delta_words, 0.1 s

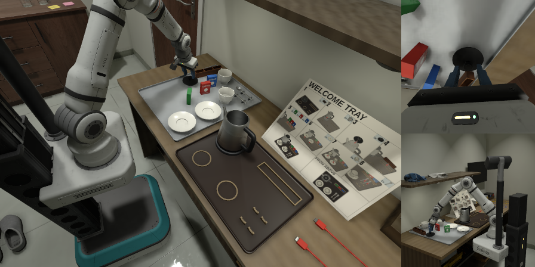R -24 623 954, 18 94 29, -86 0 51, 40. Base. Camera 682, 4 76 65, 100 -6 0

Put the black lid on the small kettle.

R right 2 down 14 away 5 tipaway 0 B500500500
